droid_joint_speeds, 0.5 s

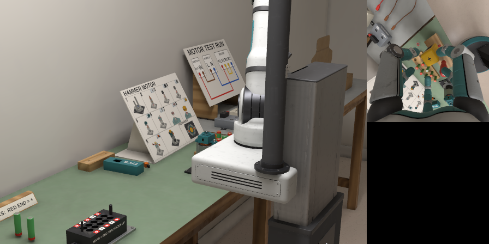R joints 68 20 98 0 48 -158, 287 -552 1114, 10 -23 -97, 2 97 -23, 68, tips 0 -42 147, 40 -13 147, 25 34 147, -25 34 147, -40 -13 147. Torso joints 722. Base. Camera -582 1463 1594, 50 -82 -27, -85 -52 0

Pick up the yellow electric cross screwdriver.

[-0.01, 0.43, -0.37, -0.02, 0.39, 0.03, 0.57, 0.000, 0.000, 0.000, 0.000, 0.000, 0.000, 0.000, 0.000, 0.000, 0.000, 0.000, 0.000, 0.000, 0.000, 0.000, 0.000, 0.000, 0.000, 0.000]
